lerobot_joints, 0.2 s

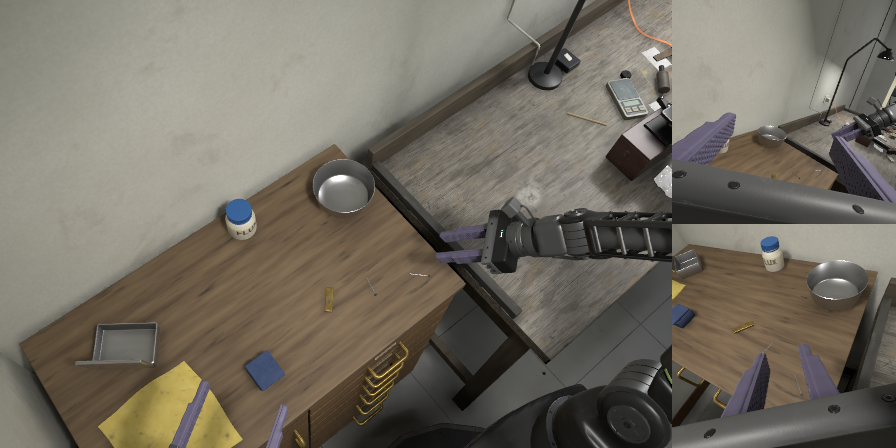R joints 0 -1 -22 141 74 25 48, 473 -204 168, 61 45 -66, 60 -80 1, 36. L joints -55 -52 -80 122 22 54 78, 432 283 330, 57 -82 -7, -82 -57 2, 110. Torso joints 559. Camera 216 321 1261, 35 -31 -89, -62 -78 3
{"right_j1.pos": 0.0, "right_j2.pos": -0.8, "right_j3.pos": -22.1, "right_j4.pos": 141.1, "right_j5.pos": 74.3, "right_j6.pos": 25.0, "right_j7.pos": 48.3, "right_grip.pos": 32, "left_j1.pos": -55.1, "left_j2.pos": -51.6, "left_j3.pos": -80.4, "left_j4.pos": 122.4, "left_j5.pos": 21.7, "left_j6.pos": 54.0, "left_j7.pos": 77.8, "left_grip.pos": 100, "t1.pos": 558.7}

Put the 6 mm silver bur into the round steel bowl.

{"right_j1.pos": 3.0, "right_j2.pos": 11.3, "right_j3.pos": -24.2, "right_j4.pos": 138.1, "right_j5.pos": 88.0, "right_j6.pos": 33.4, "right_j7.pos": 28.7, "right_grip.pos": 32, "left_j1.pos": -55.2, "left_j2.pos": -51.6, "left_j3.pos": -80.5, "left_j4.pos": 122.3, "left_j5.pos": 21.7, "left_j6.pos": 54.0, "left_j7.pos": 77.8, "left_grip.pos": 100, "t1.pos": 558.7}
